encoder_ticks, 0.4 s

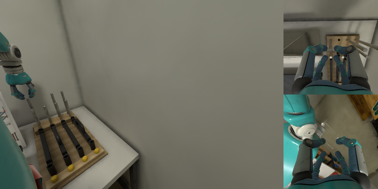R joints 145 65 -19 114 21 113 144, -82 -306 709, -1 -19 -98, -100 0 1, 40, tips 0 -27 123, 27 0 123, 0 27 123, -27 0 123. L joints 34 108 -107 61 -27 39 -23, 105 851 217, 0 18 -98, 72 68 12, 27, tips 0 20 123, 20 0 123, 0 -20 123, -20 0 123. Torso joints 607. Base. Head 43 23. Camera 143 63 438, 67 63 -39, 68 -73 0
3702,2789,1837,3346,2289,3329,3686,40,0,-27,123,27,0,123,0,27,123,-27,0,123,2431,3273,831,2747,1740,2495,1791,27,0,20,123,20,0,123,0,-20,123,-20,0,123,607,0,0,2048,2536,2309

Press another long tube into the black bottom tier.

3702,2790,1837,3346,2290,3329,3686,40,0,-27,123,27,0,123,0,27,123,-27,0,123,2353,3165,830,2672,1853,2448,1734,27,0,20,122,21,0,122,0,-20,123,-20,0,123,607,0,0,2048,2534,2310
